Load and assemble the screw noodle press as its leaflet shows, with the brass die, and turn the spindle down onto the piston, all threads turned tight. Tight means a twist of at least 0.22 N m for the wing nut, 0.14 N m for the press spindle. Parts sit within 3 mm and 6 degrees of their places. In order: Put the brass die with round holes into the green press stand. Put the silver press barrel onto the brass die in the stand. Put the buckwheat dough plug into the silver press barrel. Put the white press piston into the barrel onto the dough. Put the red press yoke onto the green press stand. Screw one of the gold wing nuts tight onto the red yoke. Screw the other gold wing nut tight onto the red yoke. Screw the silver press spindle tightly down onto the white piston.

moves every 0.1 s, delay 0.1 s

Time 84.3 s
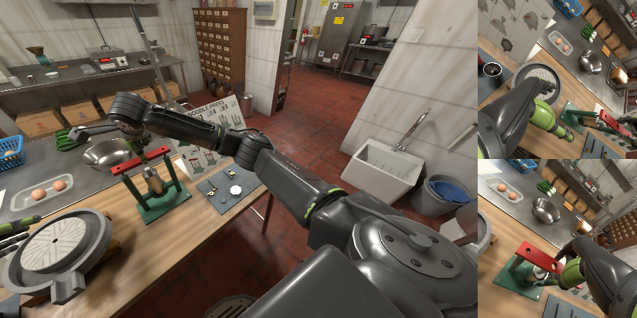C543 R418590351498600501435498576015t515525624i516566626m506545563r490543556l478541551e507570333 L384585291542547578585449485096t515512623i521394624m504394625r487393622l472396602e383595189

R502502500
R502503500
R501503499
R501503499
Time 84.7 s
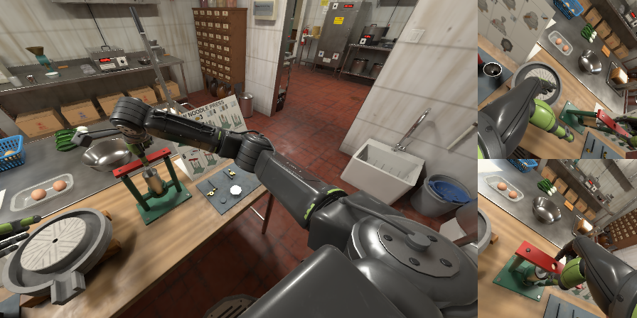C543 R419593351498600501435498576015t515525624i516566626m506545563r490543556l478541551e508571333 L384585291542547578585449485096t515512623i521394624m504394625r487393622l472396602e383595189

R501503499e500500500
R502503499e502499501
R502503500
R502503500
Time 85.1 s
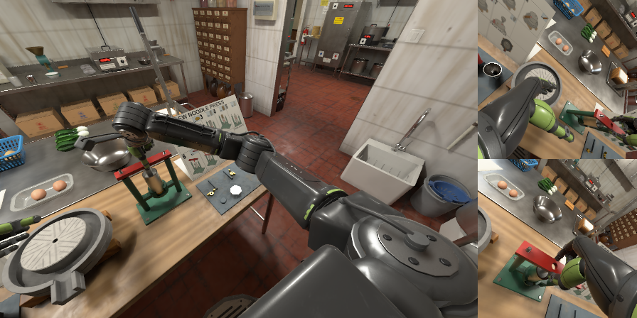C543 R418595351498600501435498576015t515525624i516566626m506545563r490543556l478541551e508572333 L384585291542547578585449485096t515512623i521394624m504394625r487393622l472396602e383595189

R502503500
R502502499
R502497500
hold
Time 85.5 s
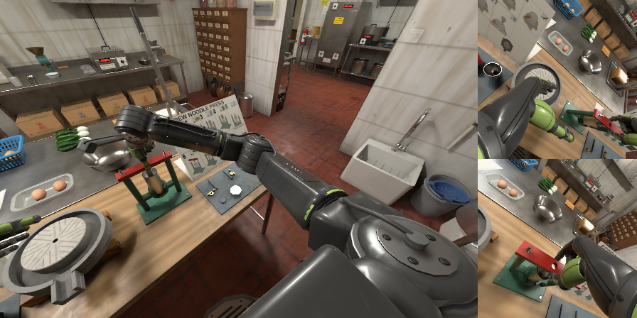C543 R418596351498600501435498576015t515525624i516566626m506545563r490543556l478541551e509572333 L384585291542547578585449485096t515512623i521394624m504394625r487393622l472396602e383595189

R501498500
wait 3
Rt502526491i504473489
R502499499t501510498i502489497
Rt500499500i500501500
R502498499t501497500i501503500
